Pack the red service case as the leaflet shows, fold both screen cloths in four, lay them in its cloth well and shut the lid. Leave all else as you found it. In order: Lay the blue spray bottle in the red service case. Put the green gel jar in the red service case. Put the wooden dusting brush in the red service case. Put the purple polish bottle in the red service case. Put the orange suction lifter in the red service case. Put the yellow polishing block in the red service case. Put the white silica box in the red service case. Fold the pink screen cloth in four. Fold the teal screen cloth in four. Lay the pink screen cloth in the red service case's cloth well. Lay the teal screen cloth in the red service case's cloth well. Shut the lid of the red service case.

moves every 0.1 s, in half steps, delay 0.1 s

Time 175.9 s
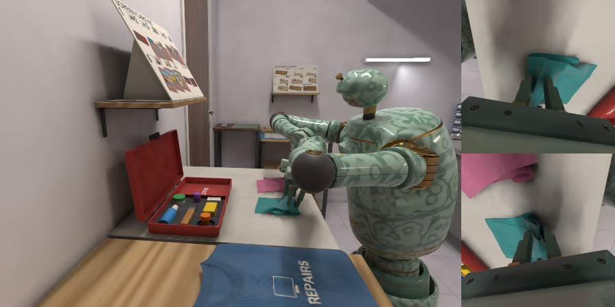C514 R557599482480597487598518490022e560538561 L556601464482597517403480511023e544544385

R523464555500500496500 L521460547500500494500
R518478582500500492500 L516476576500500492500e482480582
R513490600498500490500 L512488594498500492500e481494600
R511494610498500490500 L509490602498500490500
R513492610500500492500 L509490604500500490500
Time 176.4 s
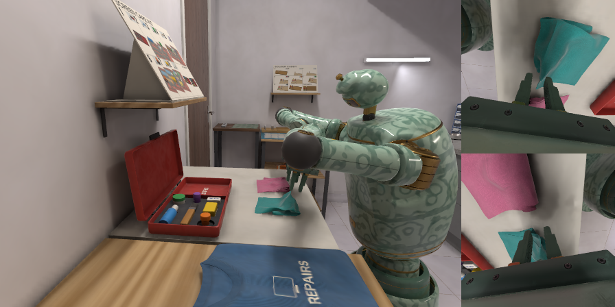C514 R562591496484598486598514490022e571535580 L561593477486598516402484511023e541536403

R513494608502502490500 L509492602502500490500
R509498598502502490500 L508496588502500492500
R508504578500500492500 L506504570500500494500
R507514552 L503514546500500496500
R503526526 L501526520502500498500
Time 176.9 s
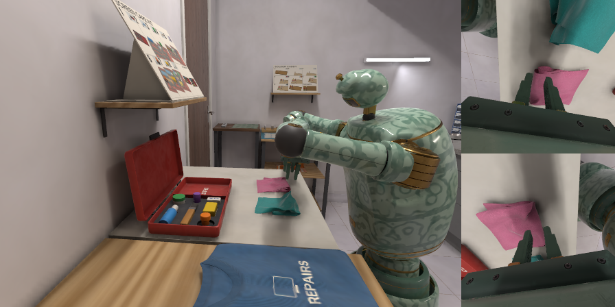C514 R564590527493599485599506489022e596541602 L564591505496599515401494511023e542536428

R502526508 L500526504
L500512500
R502502500
hold
hold
